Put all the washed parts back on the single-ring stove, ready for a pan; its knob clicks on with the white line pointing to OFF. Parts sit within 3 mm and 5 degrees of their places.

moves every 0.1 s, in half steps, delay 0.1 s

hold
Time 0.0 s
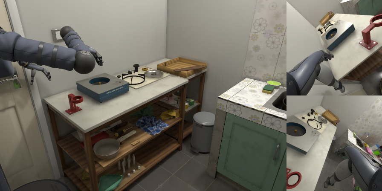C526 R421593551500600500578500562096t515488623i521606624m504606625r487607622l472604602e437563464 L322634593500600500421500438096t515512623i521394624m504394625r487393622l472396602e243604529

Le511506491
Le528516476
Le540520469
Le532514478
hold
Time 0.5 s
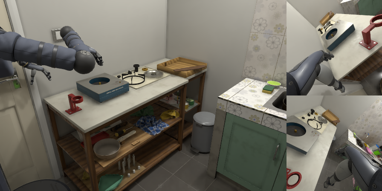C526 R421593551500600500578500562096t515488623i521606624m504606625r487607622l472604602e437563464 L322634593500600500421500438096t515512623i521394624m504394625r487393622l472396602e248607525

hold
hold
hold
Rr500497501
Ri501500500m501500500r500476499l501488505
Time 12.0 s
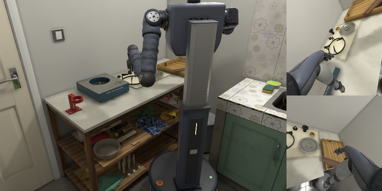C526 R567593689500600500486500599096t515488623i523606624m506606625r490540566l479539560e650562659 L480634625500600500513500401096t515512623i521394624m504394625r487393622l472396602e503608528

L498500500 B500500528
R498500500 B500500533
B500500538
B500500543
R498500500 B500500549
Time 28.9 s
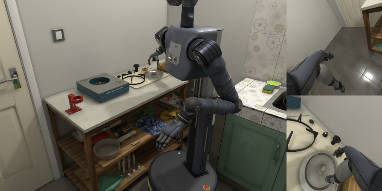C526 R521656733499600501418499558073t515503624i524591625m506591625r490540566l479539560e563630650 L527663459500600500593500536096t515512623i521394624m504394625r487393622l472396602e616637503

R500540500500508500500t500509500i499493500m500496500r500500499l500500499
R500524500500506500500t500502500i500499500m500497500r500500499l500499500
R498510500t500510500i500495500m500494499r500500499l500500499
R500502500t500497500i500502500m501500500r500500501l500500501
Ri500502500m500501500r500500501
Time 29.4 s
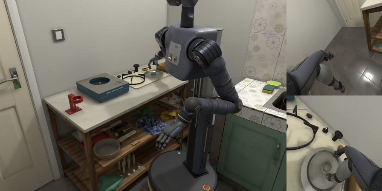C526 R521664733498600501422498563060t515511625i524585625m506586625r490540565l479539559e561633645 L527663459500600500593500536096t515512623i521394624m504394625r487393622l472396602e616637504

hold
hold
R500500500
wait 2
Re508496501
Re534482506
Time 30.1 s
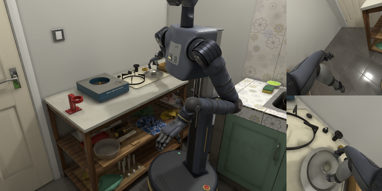C526 R521664733499600501422498562067t515506624i524588625m506588625r490540566l479539560e562633646 L527663459500600500593500536096t515512623i521394624m504394625r487393622l472396602e616637504

Re553468510
Re557460512
Re553456514
Re549454515
Re543454515
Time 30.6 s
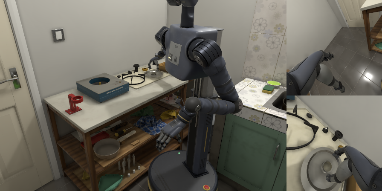C526 R521664733499600501422498562067t515506624i524588625m506588625r490540566l479539560e576622649 L527663459500600500593500536096t515512623i521394624m504394625r487393622l472396602e616637504

hold
hold
hold
R500502500
R500518498
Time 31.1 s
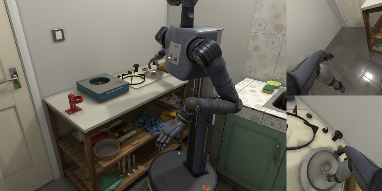C526 R521664733499600501422498562067t515506624i524588625m506588625r490540566l479539560e579619650 L527663459500600500593500536096t515512623i521394624m504394625r487393622l472396602e616637504

R500534494
R500538494500502500500
R500536498
R500530500
R500522500
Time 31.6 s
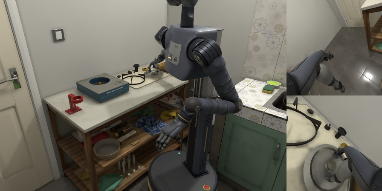C526 R521673732499600501422498563067t515506624i524588625m506588625r490540566l479539560e577622648 L527663459500600500593500536096t515512623i521394624m504394625r487393622l472396602e616637504

R500512500
hold
Rt500501500
hold
Rt500505500i500496500m500496500
R502500500t500506500i500495500m500495500
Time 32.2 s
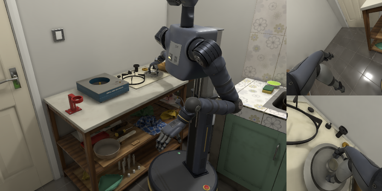C526 R521674732499600501422499563066t515505624i524587625m506587625r490540566l479539560e576622648 L527663459500600500593500536096t515512623i521394624m504394625r487393622l472396602e616637504

R502496500i500495500m500495500
R500496500t500505500i500495500m500495500
Rt500505500i500495500m500495500
Ri500495500m500495500
Rt500504500i500495500m500495500
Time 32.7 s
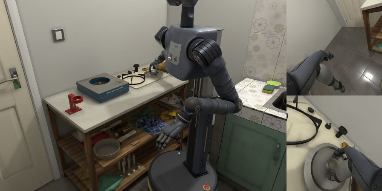C526 R521674732499600501422498563050t515514624i524579625m506578625r490540566l479539560e577622648 L527663459500600500593500536096t515512623i521394624m504394625r487393622l472396602e616637504

Rt500504500i500495500m500495500
Rt500504500i500495500m500495500
Rt500499500i500499500m501500500
Rt500507499i500498499m500498499r500500499l500500499
Rt501514498i499495499m500495498r500500497l501500497
Rt501518497i499492499m499492498
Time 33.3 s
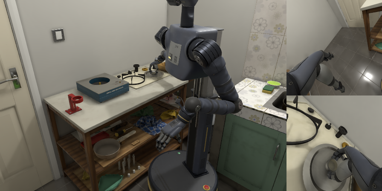C526 R521674732498600501422498563043t515516624i524575625m506575625r490540566l478539559e577622648 L527663459500600500593500536096t515512623i521394624m504394625r487393622l472396602e616637504

Ri499492499r500500497l501501497
Rt501517497i499490498m500491498r500500497l501500497
Rr500500497l500500498
Rr500500497l500500498
R500496500t501518497r500500497l500500498
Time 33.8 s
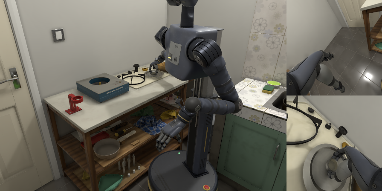C526 R521674732498600501422498563041t515517624i523574625m506574625r490540560l479539555e577622648 L527663459500600500593500536096t515512623i521394624m504394625r487393622l472396602e616637504

R500480500
R500458500r500501498l500501498
R496436498
R492422493
R475424480r499501499l500501499
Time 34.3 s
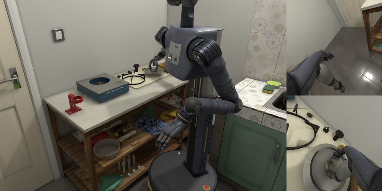C526 R520663732498600501422498563041t515517624i523574625m506574625r491540558l479540552e579620649 L527663459500600500593500536096t515512623i521394624m504394625r487393622l472396602e616637504

R456436467
R439452454
R429468447t502518497r500501499
R422482443
R420490441
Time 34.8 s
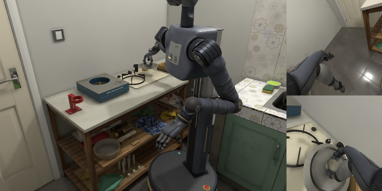C526 R503649719499600501423498563041t515517624i523574625m506574625r490542556l478541551e579618650 L527663459500600500593500536096t515512623i521394624m504394625r487393622l472396602e616637504

R418496438
R418498438
R418498438
R418500438
R418500436498498500500
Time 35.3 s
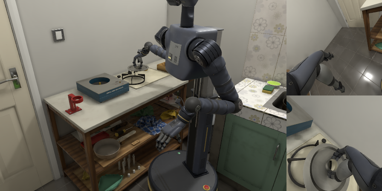C526 R483649704499600501423498563041t515517624i523574625m506574625r490542556l478541551e571623652 L527663459500600500593500536096t515512623i521394624m504394625r487393622l472396602e616637504

R418498438
R418498438
R418500438
R418500438
R418498438
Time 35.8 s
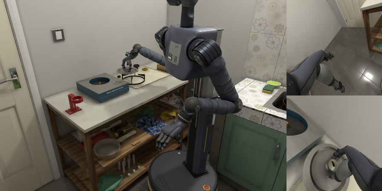C526 R460649687499600501422499563041t515517624i523574625m506574625r490542556l478541551e555629655 L527663459500600500593500536096t515512623i521394624m504394625r487393622l472396602e616637504

R418498438
R418498438
R418498438
R418498436
R420500437
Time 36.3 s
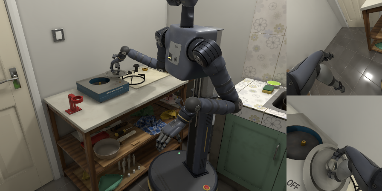C526 R435649669499600501422499563041t515517624i523574625m506574625r490542556l478541551e529632656 L527663459500600500593500536096t515512623i521394624m504394625r487393622l472396602e616637504

R420500439
R422498441
R427498445500500502500
R439498454
R452498463
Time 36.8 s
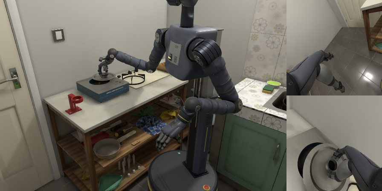C526 R416649655499600501422498563041t515517624i523574625m506574625r490542556l478541551e511632652 L527663459500600500593500536096t515512623i521394624m504394625r487393622l472396602e616637504

R470498476
R481500485e482496497
hold
R498498498
hold
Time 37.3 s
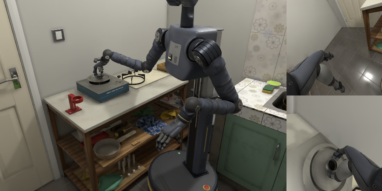C526 R409649650498600501422498563041t515517624i523574625m506574625r490542556l478541551e503631649 L527663459500600500593500536096t515512623i521394624m504394625r487393622l472396602e616637504

hold
hold
R500510500500500498500
R498522500502500496500
R498524500
R500522500
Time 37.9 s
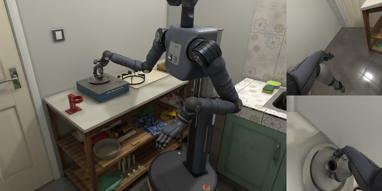C526 R409653650500600502422499563041t515517624i523574625m506574625r490542556l478541551e503631648 L527663459500600500593500536096t515512623i521394624m504394625r487393622l472396602e616637503

R502518500
R502512500
R500506500
hold
hold
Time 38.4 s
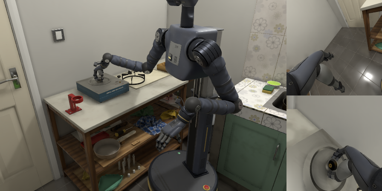C526 R409656650500600502422499563041t515517624i523574625m506574625r490542556l478541551e504632648 L527663459500600500593500536096t515512623i521394624m504394625r487393622l472396602e616637503

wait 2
R500500500t500509499i500496500m500496499
Rt501500500i500499500m500499500
Rt500499500i500501500m500501500
Rt500498500i500503500m500503500
Rt500497500i500504500m500504500
R502498500t500493500i500508500m500509500r500499502l500499501
R504480504t500486500i500515500m500516500l501497503
R507464512500500502500t500483500i500518500m500518500r500499506l501498505
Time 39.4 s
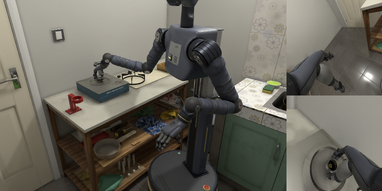C526 R409655650500600502422499563057t515510624i524582626m506582625r490541557l478541552e504632648 L527663459500600500593500536096t515512623i521394624m504394625r487393622l472396602e616637504

R525466540t500488500m500513500r500499504
R546478569498500502500l500500502
R556490586r500500502l500500502
R558498590i500501500r500500502
R558502590r500500502
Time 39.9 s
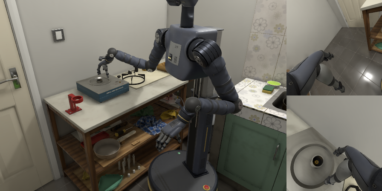C526 R419649666498600501422498563087t515495625i524597625m506598625r490540563l478539557e516630656 L527663459500600500593500536096t515512623i521394624m504394625r487393622l472396602e616637503

R558504590r500500502l501500502
R560504590r500500502
R560504592r500500502
R560504592l500500501
R558504590e547484519
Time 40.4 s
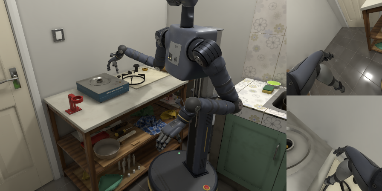C526 R434650688498600501422498563088t515495625i524598625m506598625r490540566l479539559e529629661 L527663459500600500593500536096t515512623i521394624m504394625r487393622l472396602e616637503

R558502590
R558502592
R560504590
R560504590
R558504590
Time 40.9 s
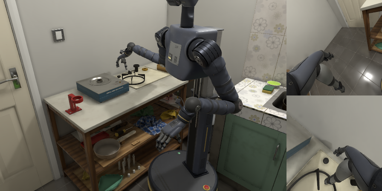C526 R451651713498600500422498563088t515495625i524598625m506598625r490540566l479539560e540624665 L527663459500600500593500536096t515512623i521394624m504394625r487393622l472396602e616637503

R558502590
R558502590
R558502590
R558504588
R555504584
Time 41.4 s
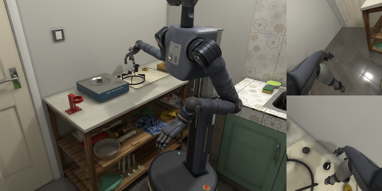C526 R469652741498600500422498563088t515495625i524598625m506598625r490540566l479539560e544617671 L527663459500600500593500536096t515512623i521394624m504394625r487393622l472396602e616637503

R545502571
R536500555
R526500538
R515500523
R507500511
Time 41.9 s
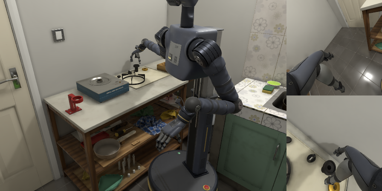C526 R479652756498600500422498563088t515495625i524598625m506598625r490540566l479539560e541611676 L527663459500600500593500536096t515512623i521394624m504394625r487393622l472396602e616637503

hold
hold
hold
hold
R500512500t500504500i500495500m500495500
R498524500
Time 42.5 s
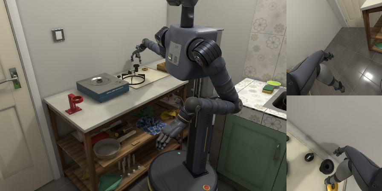C526 R480652757498600501422498563087t515495625i524598626m506598625r490540566l479539560e541610676 L527663459500600500593500536096t515512623i521394624m504394625r487393622l472396602e616637503

R498528500t500504500i500496500m500495500
R500528500t500504500i500496500m500495500
R500526500t500504500i500496500m500495500
R500522500t500504500i500496500m500495500
R500516500t500504500i500496500m500495500
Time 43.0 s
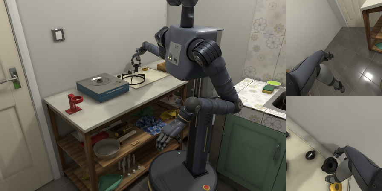C526 R479660757498600501422498563071t515503625i524590626m506589625r490540566l479539560e540612675 L527663459500600500593500536096t515512623i521394624m504394625r487393622l472396602e616637503

R500514500t500504500i500496500m500495500
Ri500496500m500495500
Rt500504500i500496500m500495500
Ri500495500m500495500
Rt500504500i500495500m500499500
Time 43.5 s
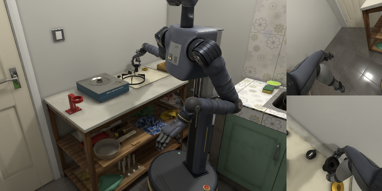C526 R479662757498600501422498563058t515509625i524582626m506581626r490540566l479539560e539613675 L527663459500600500593500536096t515512623i521394624m504394625r487393622l472396602e616637503

Rt500504500i500495500m500501500
Rt500499500i500495500
Rt500504500i500498500m500496500r500500499l500500499
Rt500510499i499496499m500493498r500500497l500500498
Rt501516498i499494499m500492498l501500497
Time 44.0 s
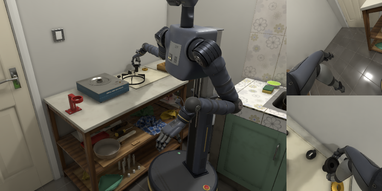C526 R479662757498600501422498563055t515509625i524580626m506580626r490540566l479539559e539613675 L527663459500600500593500536096t515512623i521394624m504394625r487393622l472396602e616637503

Rr500500497
Rt501516499i499492500m500492499r500500497l501501497
Ri499492499r500500497
Rt500515499r500500497l500500498
Rr500500497l500500498
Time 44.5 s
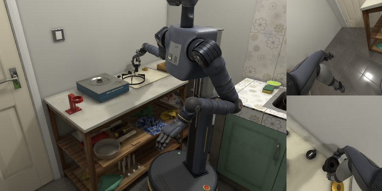C526 R479662757498600501422498563053t515511625i524579625m506579625r490540561l479539555e539613675 L527663459500600500593500536096t515512623i521394624m504394625r487393622l472396602e616637503

R500496498
R500480498r500501498l500501498
R502456500
R500430500
R498412498t501516498r499501499l500501499
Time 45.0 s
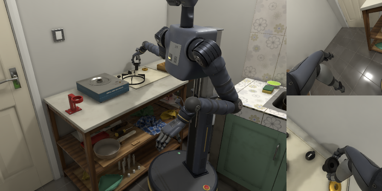C526 R480656757498600501422498563053t515511625i524579625m506579625r491541558l479540552e540612675 L527663459500600500593500536096t515512623i521394624m504394625r487393622l472396602e616637503

R493408488
R484414475
R469434452r500501499l500501499
R454454431
R447478416
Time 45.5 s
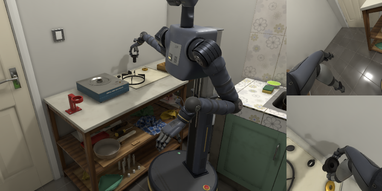C526 R473634747498600501422498563053t515511624i524579625m506579626r490542556l478542551e544609676 L527663459500600500593500536096t515512623i521394624m504394625r487393622l472396602e616637503

R444492410
R442498408
R442498410e495512492
R442498410
R444498410
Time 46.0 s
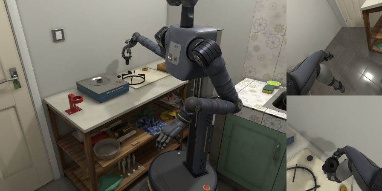C526 R458634725499600501422498563053t515511624i524579625m506579626r490542556l478542551e544613673 L527663459500600500593500536096t515512623i521394624m504394625r487393622l472396602e616637503

R442498408
R442498410
R442498410
R442500410
R444502410e458496505
